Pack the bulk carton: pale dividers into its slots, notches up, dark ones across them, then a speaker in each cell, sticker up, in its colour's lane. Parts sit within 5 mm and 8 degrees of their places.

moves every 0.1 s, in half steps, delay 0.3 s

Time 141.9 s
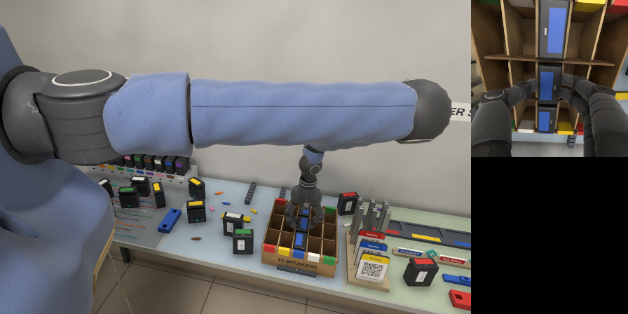C531 R567705467501600499404501527039t500468677i515529678m485530678e582554381

Rt500498500
Rm500502500
hold
R500494498
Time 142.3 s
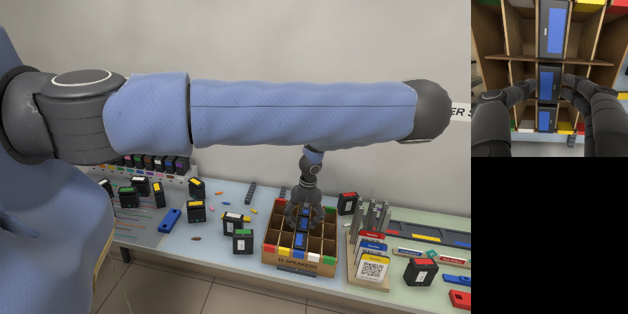C531 R567704467501600500404501527048t500463677i515534678m485534678e582554381

R500476498
R504454501500502500500
R521432515500512500500
R542422529500524500500
R563434548498534500500
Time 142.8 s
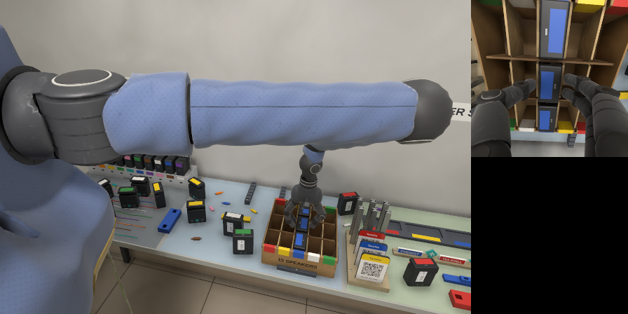C531 R567703467501600500404501527050t500463677i515536678m485535678e582554379

R579454559498544500500
R587476568500548500500
R591492569500550498500
R591500569500552498500e485498590
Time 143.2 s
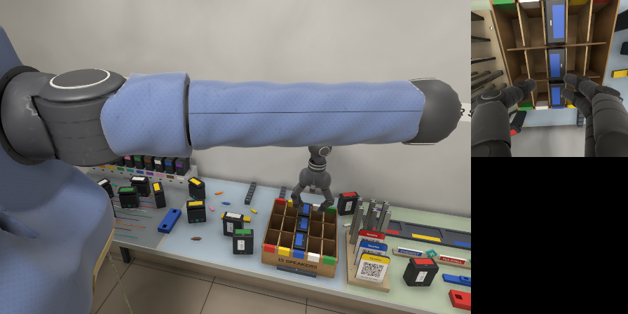C531 R578687475500600499411500546050t500463677i515536678m485535678e582552380

R589504568500552498500e478502595
R591504567502550498500e474508596
R589506566502550498500
R588506564502548498500
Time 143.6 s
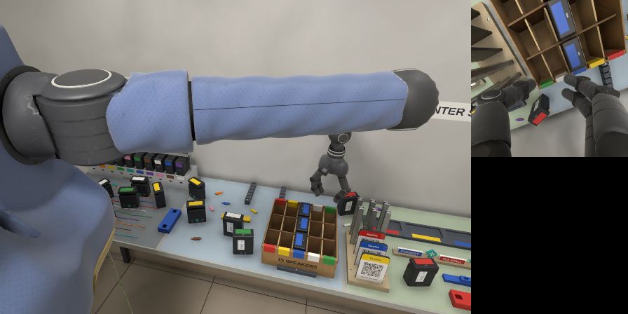C531 R596687488499600499432500573050t500463677i515536678m485535678e580552392

R581508559502544498500
R563506546501536496500
R540502530499524496500
R518498511502512498500
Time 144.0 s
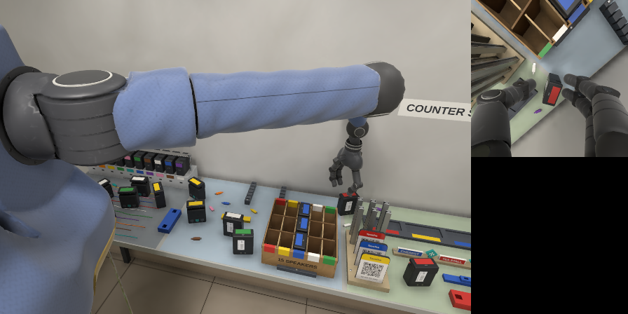C531 R618688505498600500468500595050t500463677i515536678m485535678e572556418

R504496501502504498500
hold
R495496497
R495500497
